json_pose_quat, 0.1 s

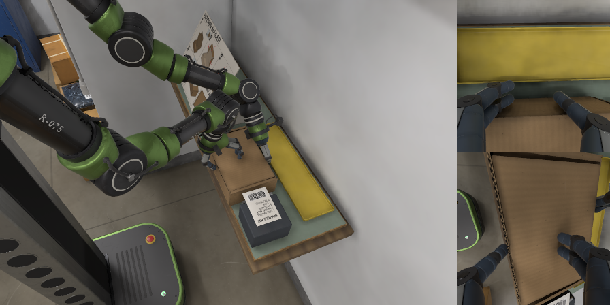R 484 3 96, 36 0 -93, 93 0 36, 74, tips 0 -47 146, 12 44 147, -12 44 147. L 628 6 78, 29 -3 -96, -12 -99 0, 60, tips 0 39 145, 12 -38 147, -12 -38 146. Base. Camera 250 -566 885, 25 58 -77, 93 -37 2
{"right": {"position": [0.484, 0.003, 0.096], "rotation": [0.130, 0.695, 0.695, 0.131], "gripper": 0.074, "thumb": [0.000, -0.047, 0.146], "index": [0.012, 0.044, 0.147], "middle": [-0.012, 0.044, 0.147]}, "left": {"position": [0.628, 0.006, 0.078], "rotation": [0.008, 0.987, -0.060, 0.149], "gripper": 0.060, "thumb": [0.000, 0.039, 0.145], "index": [0.012, -0.038, 0.147], "middle": [-0.012, -0.038, 0.146]}, "base": [0.000, 0.000, 0.000]}

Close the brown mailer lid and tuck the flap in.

{"right": {"position": [0.489, 0.005, 0.096], "rotation": [0.132, 0.695, 0.695, 0.133], "gripper": 0.060, "thumb": [0.000, -0.041, 0.146], "middle": [-0.012, 0.043, 0.147]}, "left": {"position": [0.627, 0.008, 0.078], "rotation": [0.008, 0.987, -0.063, 0.149], "gripper": 0.061}}
